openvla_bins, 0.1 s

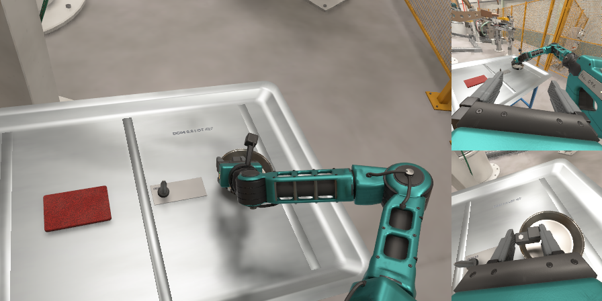R 13 31 1035, -19 -22 96, 98 -2 19, 50. L -193 322 426, 48 -52 70, 85 49 -22, 94. Camera 890, 13 -64 -76

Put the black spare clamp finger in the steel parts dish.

136 127 131 127 131 131 108 128 128 128 128 128 128 255
